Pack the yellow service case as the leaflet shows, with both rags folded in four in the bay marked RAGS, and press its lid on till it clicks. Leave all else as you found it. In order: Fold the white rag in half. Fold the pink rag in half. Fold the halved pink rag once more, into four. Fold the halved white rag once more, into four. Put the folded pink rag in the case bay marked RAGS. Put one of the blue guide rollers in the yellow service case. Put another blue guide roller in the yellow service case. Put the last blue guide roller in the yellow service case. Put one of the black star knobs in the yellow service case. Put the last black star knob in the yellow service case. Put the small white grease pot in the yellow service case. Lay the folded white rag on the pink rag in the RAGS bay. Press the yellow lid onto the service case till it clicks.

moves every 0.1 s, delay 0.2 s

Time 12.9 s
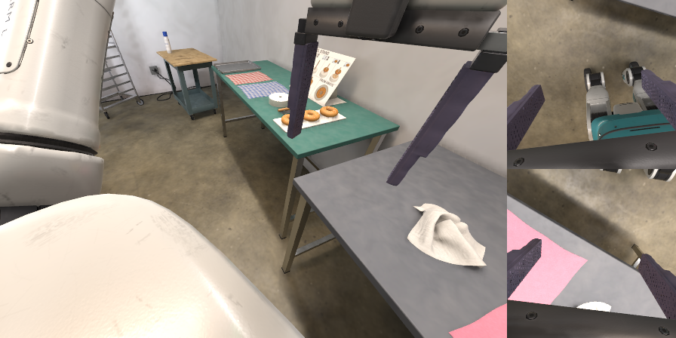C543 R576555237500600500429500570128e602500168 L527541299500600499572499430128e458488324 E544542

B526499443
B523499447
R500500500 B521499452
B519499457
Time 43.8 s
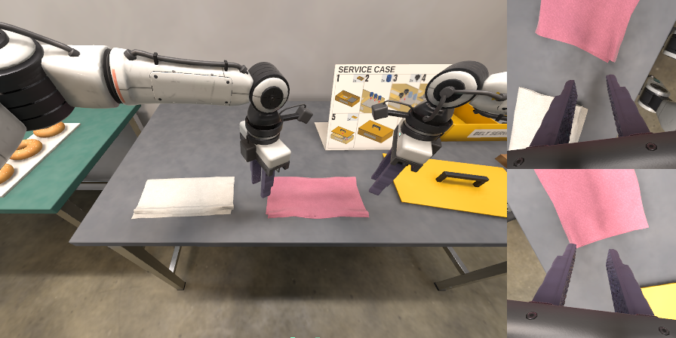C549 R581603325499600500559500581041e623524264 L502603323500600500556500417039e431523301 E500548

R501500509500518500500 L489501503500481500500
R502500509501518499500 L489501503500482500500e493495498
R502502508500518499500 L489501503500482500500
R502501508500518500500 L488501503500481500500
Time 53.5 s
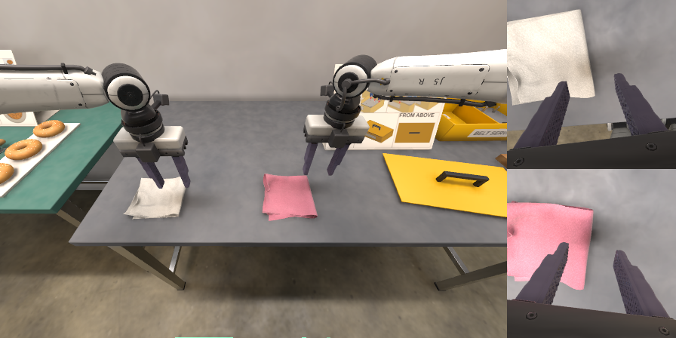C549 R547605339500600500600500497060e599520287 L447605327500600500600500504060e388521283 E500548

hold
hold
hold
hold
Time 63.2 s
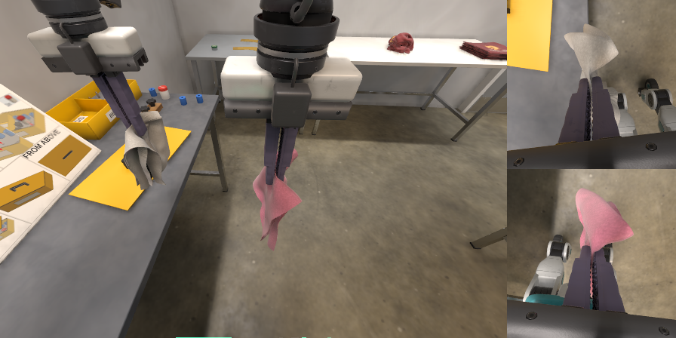C549 R507563298499600500600501497004e581493283 L439563330500600500600500504004e388506275 E500548

R499500500 L499500500 B505500451
B504500456
B504499462
B503500467
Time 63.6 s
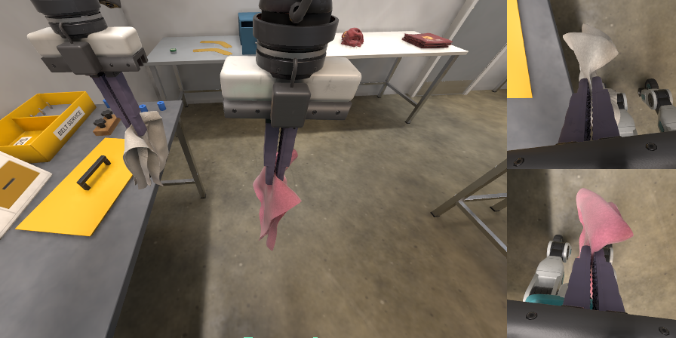C549 R507563298500600500600500497004e581493283 L439563330500600500600500504004e388506275 E500548

B503500473
B502500478
B502500484
L499500499 B501500490
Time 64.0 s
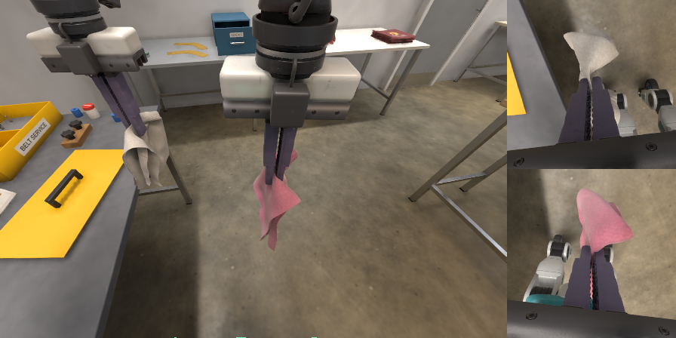C549 R507563298500600500600500497004e581493283 L439563330500600500600500504004e388506275 E500548

R499500500
B502500500
B505500502
B508500502
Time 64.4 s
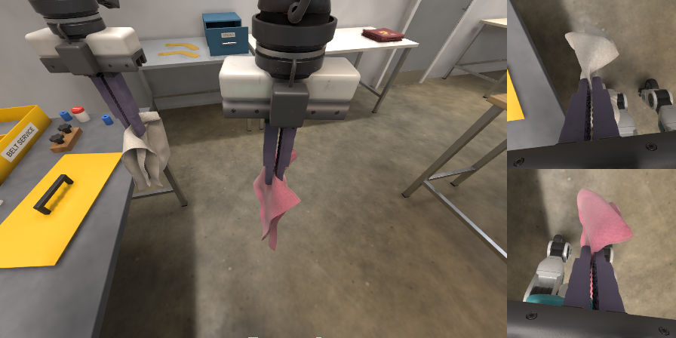C549 R507563298500600500600500497004e581493283 L438563330500600500600500504004e388506275 E500548

B512500503
B516500504
B519500504
B522500505
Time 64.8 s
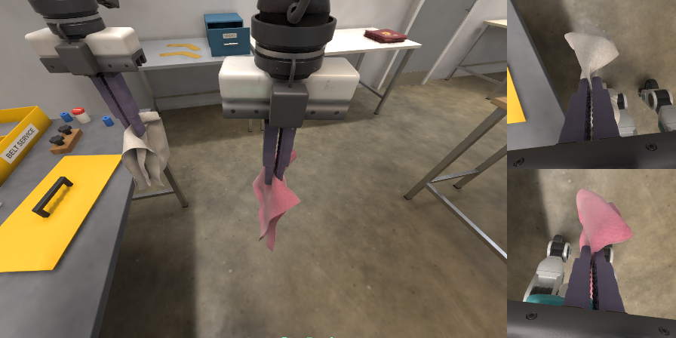C549 R507563298500600500600500497004e581493283 L438563330500600500600500504004e388506275 E500548

B526500506
B529500507
L500500501 B532500508
B535501508
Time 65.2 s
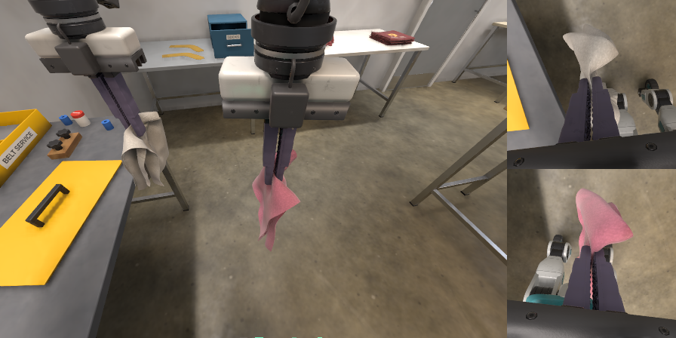C549 R507563298500600500600500497004e581493283 L438563330500600500600500504004e388506275 E500548

B538501509
B541500510
B545500510
B547500511
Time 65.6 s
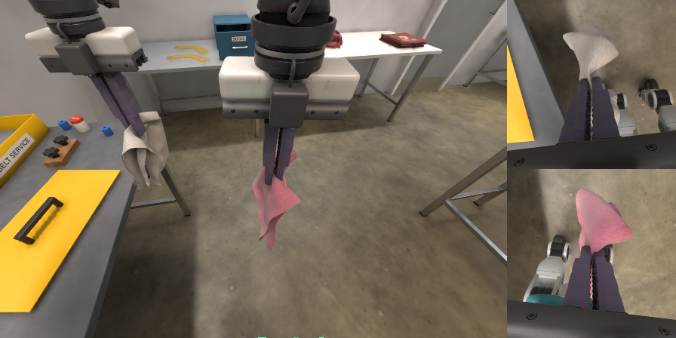C549 R507563298500600500600500497004e581493280 L438563330500600500600500504004e388506273 E500548

B550501512
B552501512
B555501513
B557500514
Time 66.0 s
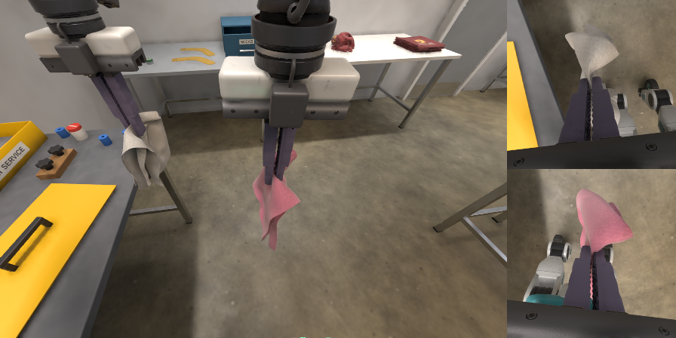C549 R507563298500600500600500497004e581493283 L438563330500600500600500504004e388506275 E500548

B559501514
B561501514
B564501515
B565501516
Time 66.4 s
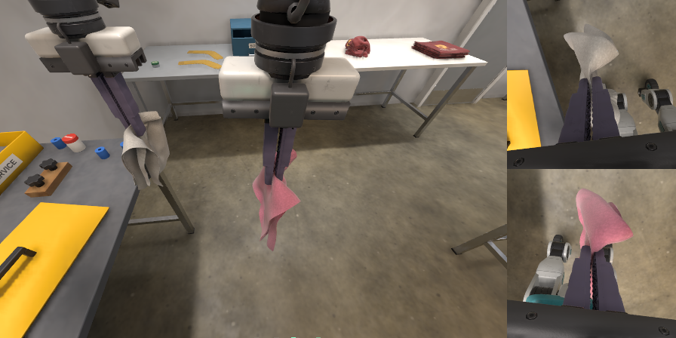C549 R507563298500600500600500497004e581493279 L438563330500600500600500504004e388506272 E500548

B567501516
B568501516
B570501516
B571501517
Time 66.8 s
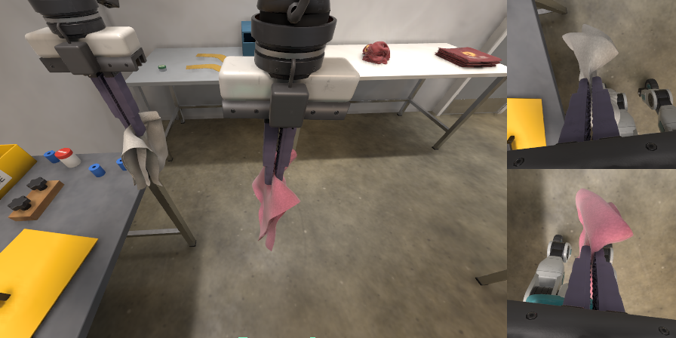C549 R507563298500600500600500496004e581493283 L438563330500600500600500503004e388506275 E500548

B572501517
B573501517
B574501517
B575501518
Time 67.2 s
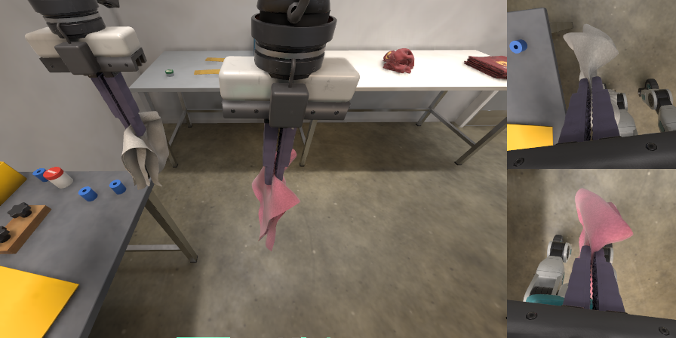C549 R507563298500600500600500496004e581493278 L438563330500600500600500503004e388506272 E500548

B575501518
B575501518
B575501518
B576502518
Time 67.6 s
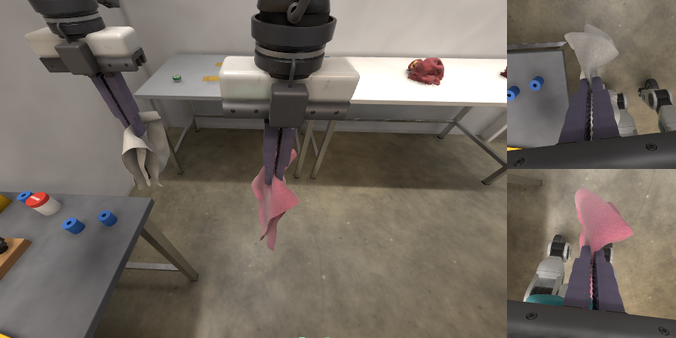C549 R507563298500600500600500496004e581493283 L438563330500600500600500503004e388506275 E500548

B575502518
B575501517
B574501517
B574501517
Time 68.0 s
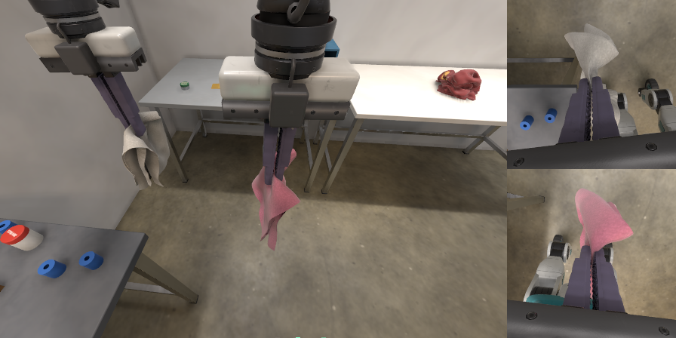C549 R507563298500600500600500496004e581493278 L438563330500600500600500503004e388506272 E500548

B573501517
B572501517
B570501517
B569501517
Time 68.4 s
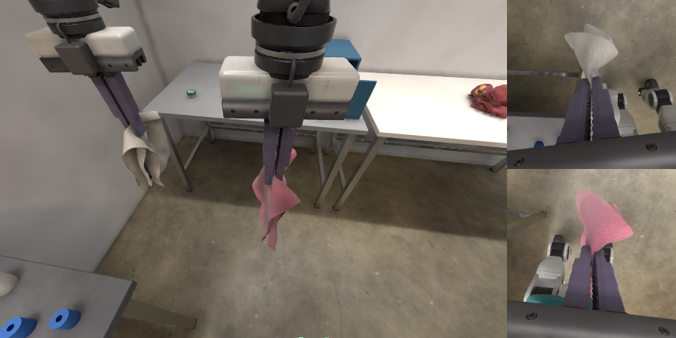C549 R507563298500600500600500496004e581493283 L438563330500600500600500503004e388506275 E500548

B568501516
B566501516
B564501515
B562501515
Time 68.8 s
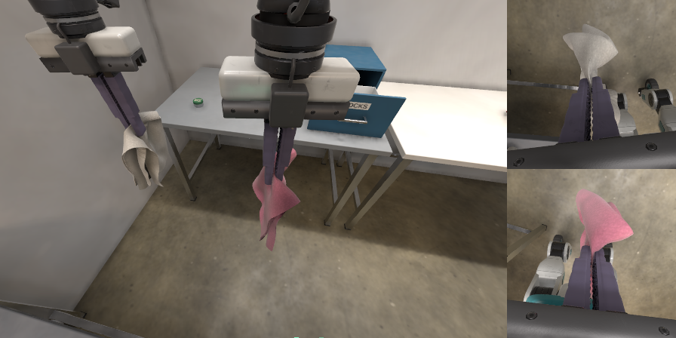C549 R507563298500600500600500496004e581493283 L438563330500600500600500503004e388506275 E500548

B561501514
B559501514
B556501513
B553500513
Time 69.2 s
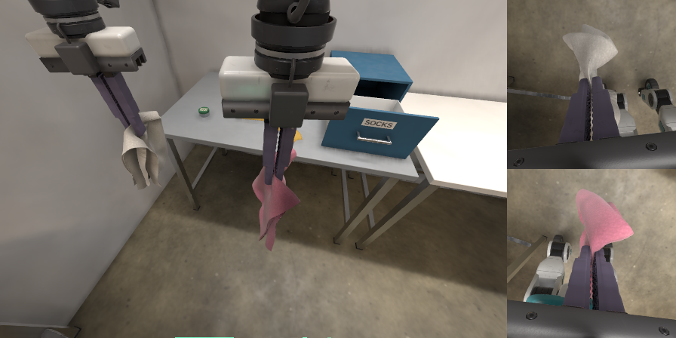C549 R507563298500600500600500496004e581493279 L438563330500600500600500503004e388506272 E500548

B551500512
B549500511
B546501511
B543501510
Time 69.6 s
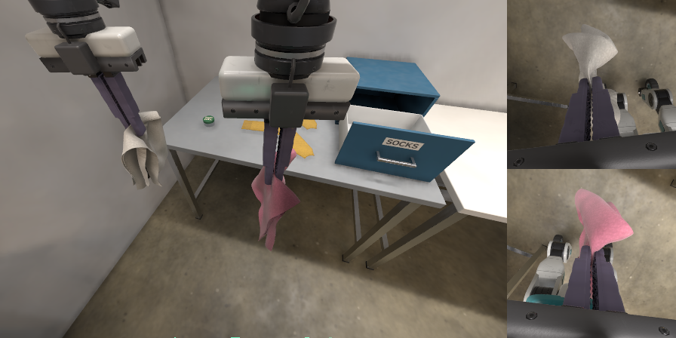C549 R507563298500600500600500496004e580493283 L438563330500600500600500503004e388506275 E500548

B540500509
B537500509
B533500508
B530500507
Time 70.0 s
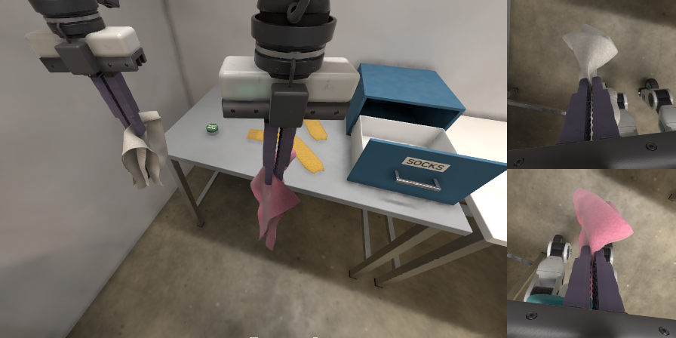C549 R507563298500600500600500496004e580493283 L438563330500600500600500503004e388506275 E500548

B527500507
B524501506
B521500505
B518500504
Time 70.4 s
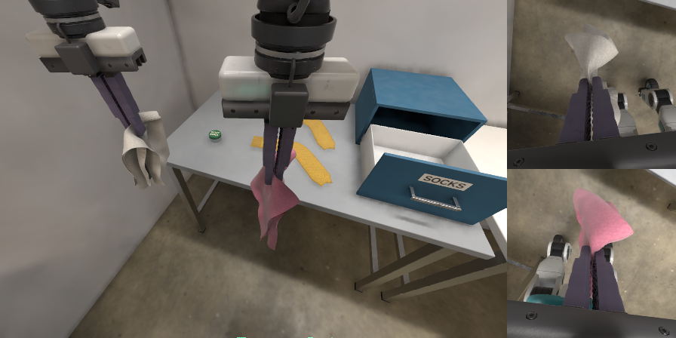C549 R507563298500600500600500496004e580493283 L438563330500600500600500503004e388506275 E500548

B514500503
B510500502
B507500502
hold
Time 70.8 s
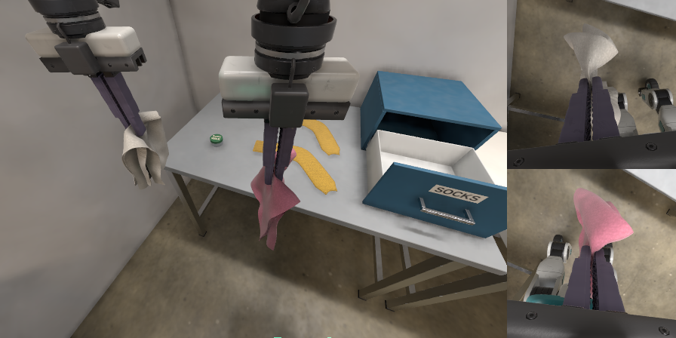C549 R507563298500600500600500496004e581493283 L438563330500600500600500503004e388506275 E500548

B501500501
B501500504
B503500509
B504500513
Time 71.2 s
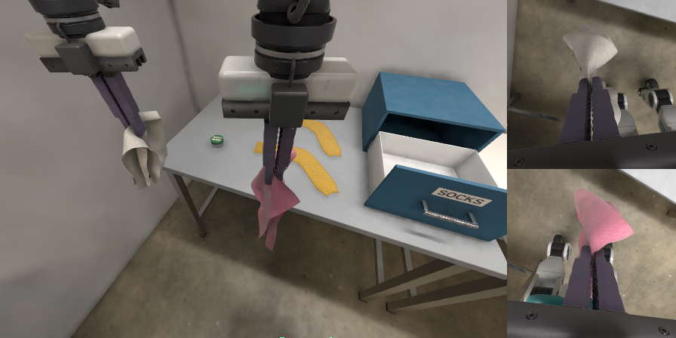C549 R507563298500600500600500496004e581493283 L438563330500600500600500503004e388506275 E500548

B505500517
B506500522
B507500526
L499500500 B508500530
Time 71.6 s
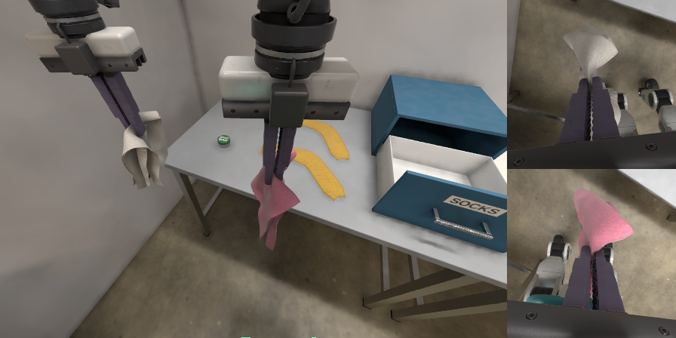C549 R507563298500600500600500496004e581493283 L438563330500600500600500503004e388506275 E500548

R499500500500499500500 B510501534
B511501538
L499500500500499500500 B512500542
B512500546
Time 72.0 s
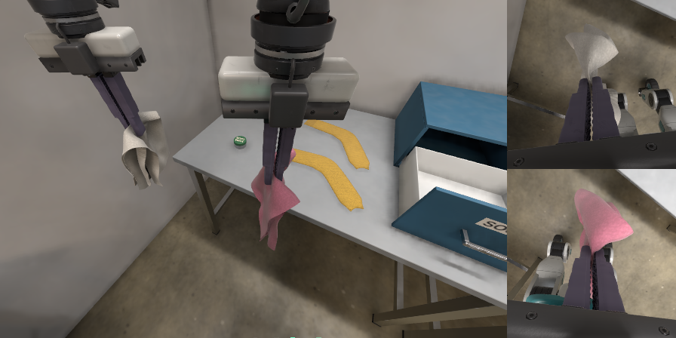C549 R507563298500600500600500497004e582493281 L438563329500600500600500503004e389506276 E500548

B513501550
B514501553
B516501556
B517501559
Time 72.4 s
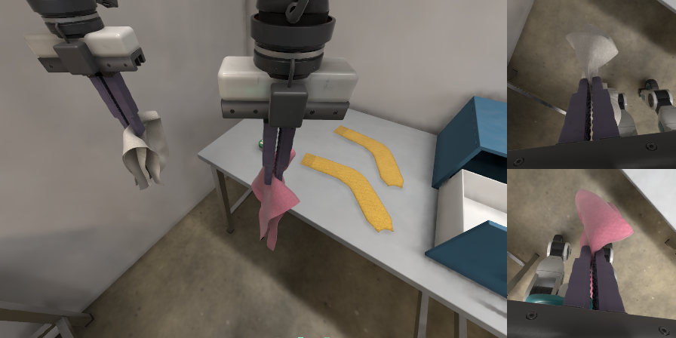C549 R507563298500600500600500497004e582493280 L438563329500600500600500504004e389506276 E500548

B517501563
B517501566
L499500499 B518501568
B520501571
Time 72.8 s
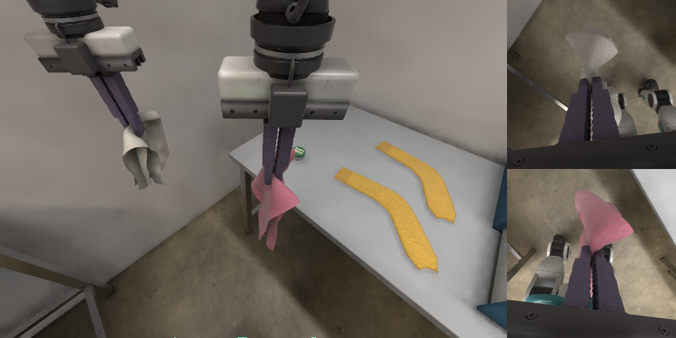C549 R507563298500600500600500497004e582493280 L438563329500600500600500504004e389506277 E500548

B521501573
B521501575
B521502577
B521502580
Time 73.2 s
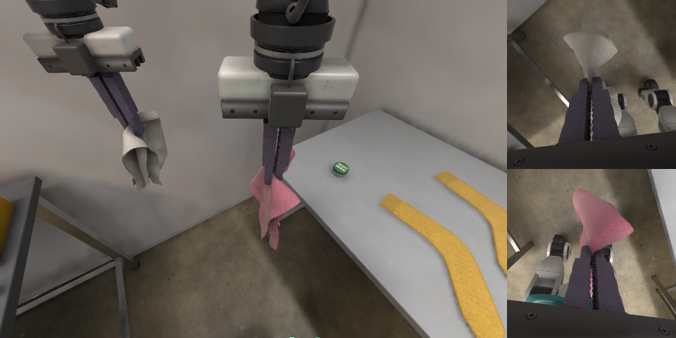C549 R507563298500600500600500497004e582493279 L438563329500600500600500504004e389506277 E500548

B522502581
B522502582
B523502583
B523501585
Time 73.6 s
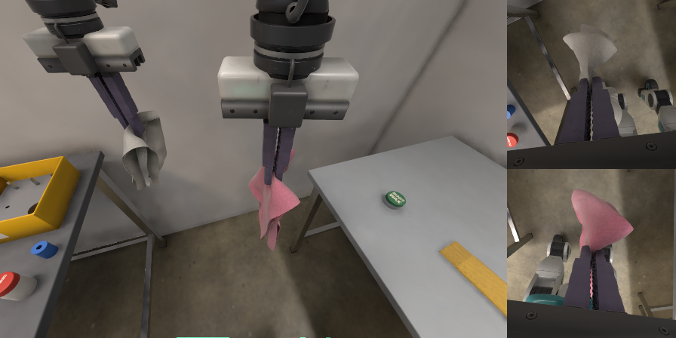C549 R507563298500600500600500497004e582493279 L438563329500600500600500504004e389506277 E500548

B523501585
B523502586
B524502586
R499500500 B524502586
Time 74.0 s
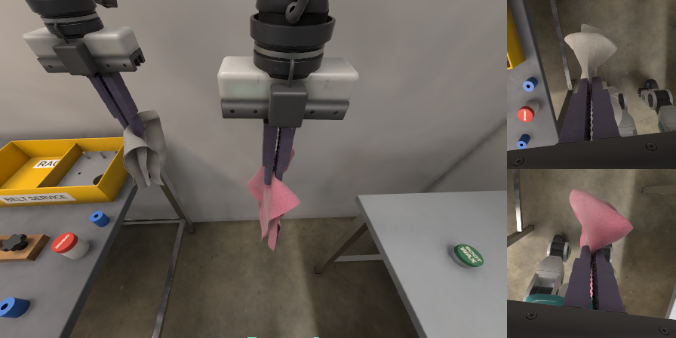C549 R507563298500600500600500497004e583493279 L438563329500600500600500504004e389506277 E500548

B524502586
B523502586
B523502585
B523502584
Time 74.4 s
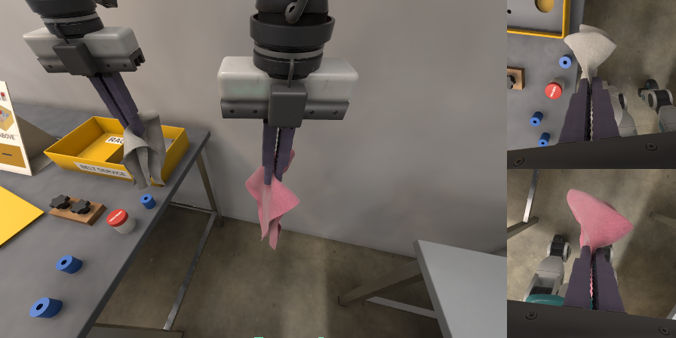C549 R507563298500600500600500497004e580493283 L438563329500600500600500504004e387506275 E500548

B523502583
B522501582
B522501580
B521502579
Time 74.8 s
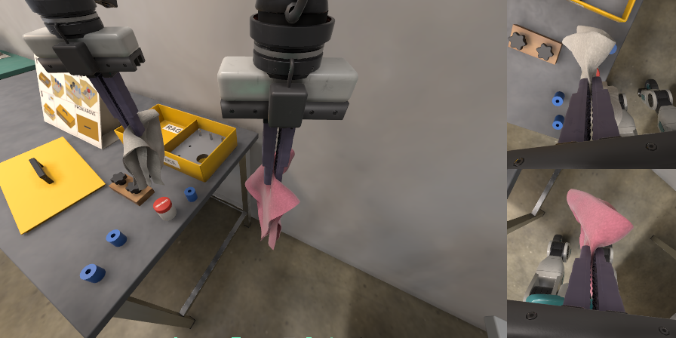C549 R507563298500600500600500497004e582493279 L438563329500600500600500504004e389506277 E500548

B521502577
B521501575
B520501573
B519501570
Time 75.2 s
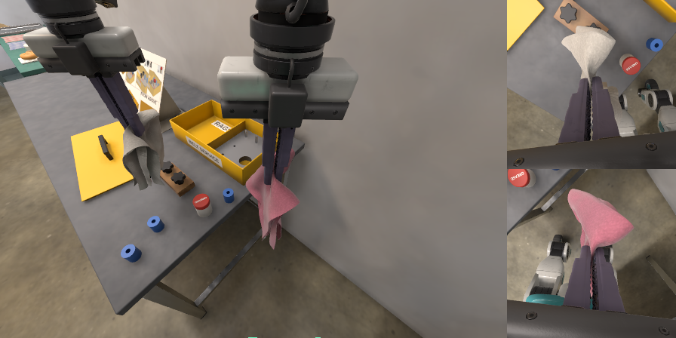C549 R507563298500600500600500497004e582493279 L438563329500600500600500504004e389506277 E500548

B518501567
B518501565
B517501562
B516501559
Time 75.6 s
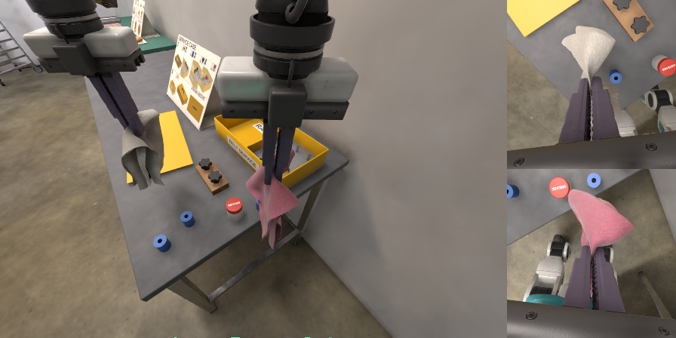C549 R507563298500600500600500497004e582493280 L438563329500600500600500504004e389506276 E500548

B515501555
B514501552
L501500500 B513501549
B513500545
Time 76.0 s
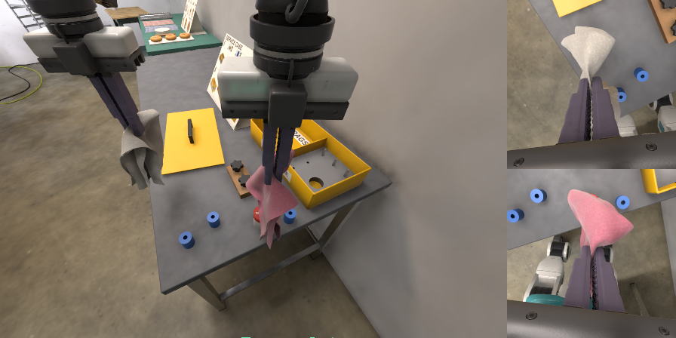C549 R507563298500600500600500497004e580493283 L438563329500600500600500504004e387506275 E500548

B512500541
R501500500 B510500537
L500500500 B509500533
B508500529
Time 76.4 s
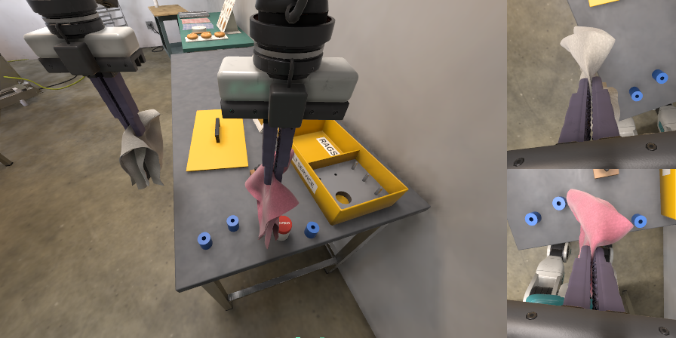C549 R507563298500600500600500497004e581493281 L438563329500600500600500504004e388506276 E500548

B507501525
B505501521
L500500500 B504500516
R501499500 L501499500 B503500512
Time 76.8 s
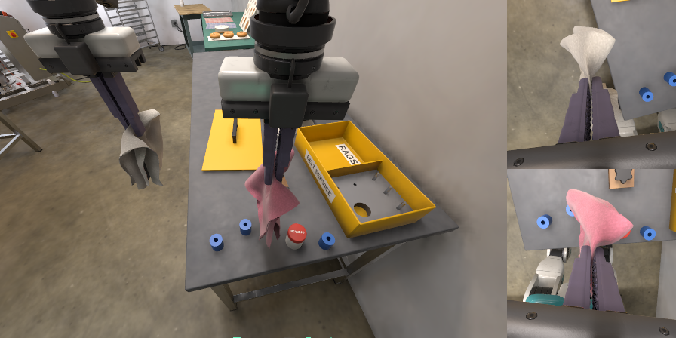C549 R507563298500600500600500497004e581493282 L438563329500600500600500504004e388506275 E500548

B503500508
hold
hold
R500500499
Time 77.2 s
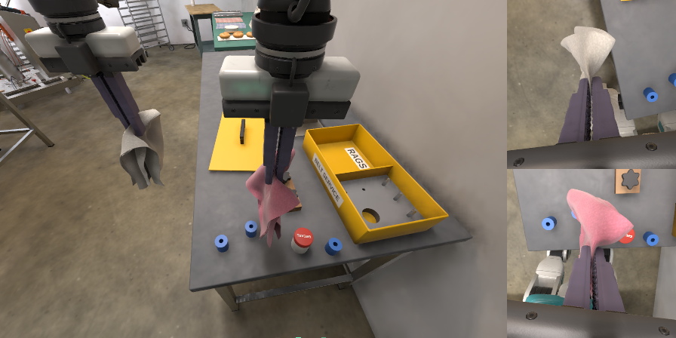C549 R507563298500600500600500497004e581493283 L438563329500600500600500504004e388506275 E500548

hold
hold
hold
hold
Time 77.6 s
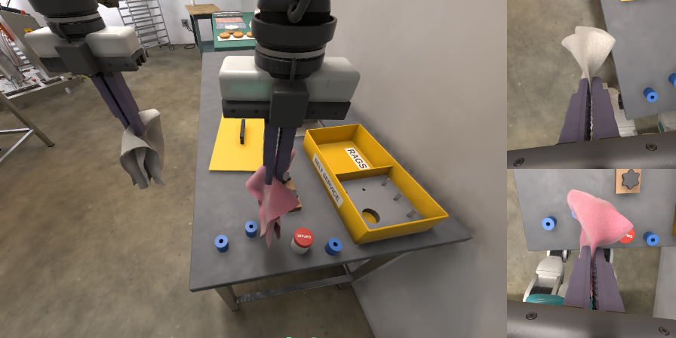C549 R507563298500600500600500497004e581493283 L438563330500600500600500504004e388506275 E500548

hold
hold
hold
hold
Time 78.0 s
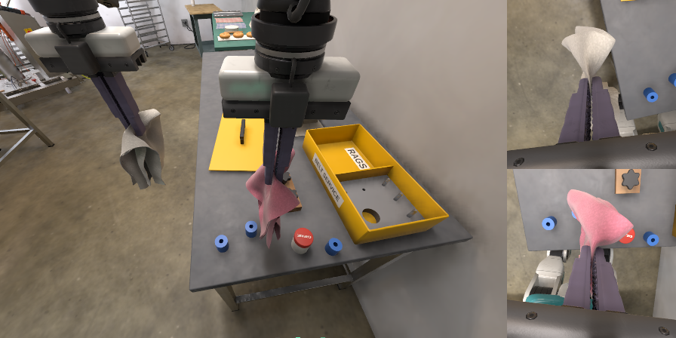C549 R507563298500600500600500497004e581493283 L438563330500600500600500504004e388506275 E500548

hold
hold
hold
hold
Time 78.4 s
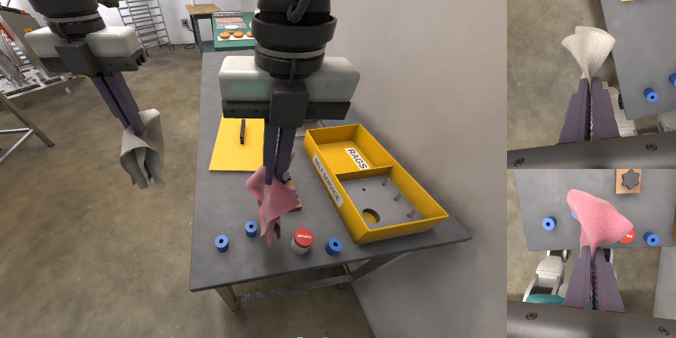C549 R507563298500600500600500497004e581493283 L438563330500600500600500504004e388506275 E500548

hold
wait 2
R518500515500498500500
R537501530500497500500
R544501536500497500500
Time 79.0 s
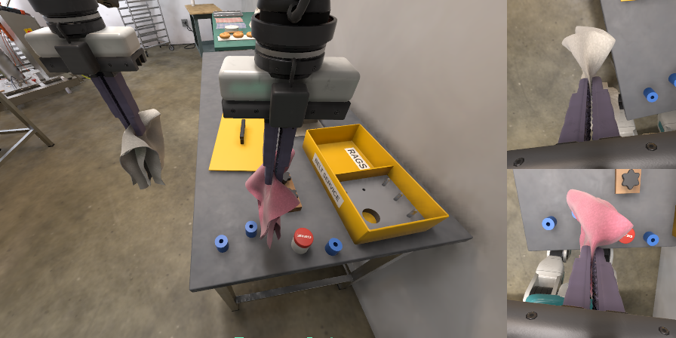C549 R510563300500600500600500498004e583494283 L438563330500600500600500504004e388506275 E500548

R544501536500496500500
R542500535500496499500
R542501535501497499500
R543501535501497499500
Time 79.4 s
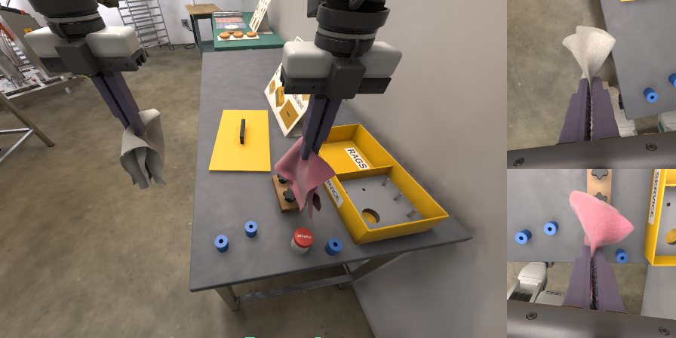C549 R531563318499600499600501504004e596501281 L438563330500600500600500504004e388506275 E500548

R544501535500496500500e514508495
R543500535501496500500
R542500535501496499500
R542501535501496499500
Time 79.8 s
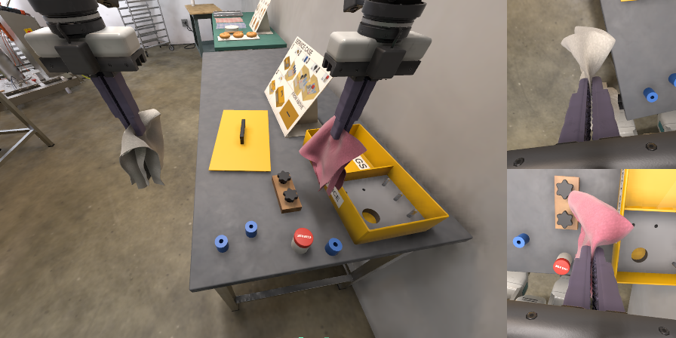C549 R548563331499600499600501508004e602506279 L438563330500600500600500504004e388506275 E500548

R542501536501496499500
R540502535501497499500
R536504535501497499500
R525510533502497499500
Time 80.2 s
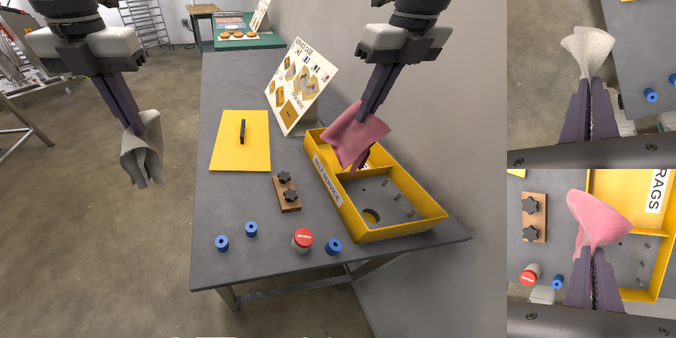C549 R569564348500600499599501514004e602510281 L438563330500600500600500504004e388506275 E500548

R512516532503497499500
R497524530505498499500
R485530528506499499500
R481534523505500499500
